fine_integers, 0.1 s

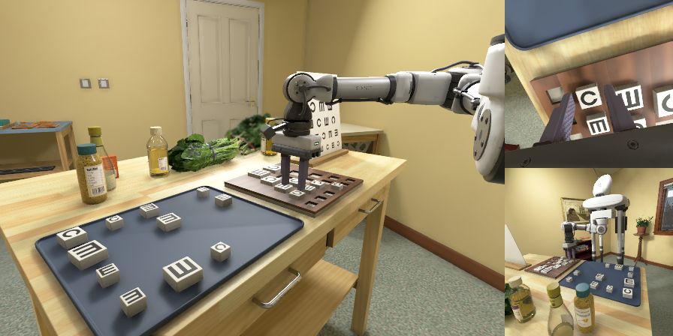R 629 -117 60, 0 0 -100, 100 -5 0, 38. Base. Camera 283 430 288, 63 -72 -29, -75 -66 1
62863,-11686,6014,22761,21650,3,3790,0,0,0

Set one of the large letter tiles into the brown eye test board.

64267,-6774,6314,24475,19691,2,5790,2,2,1
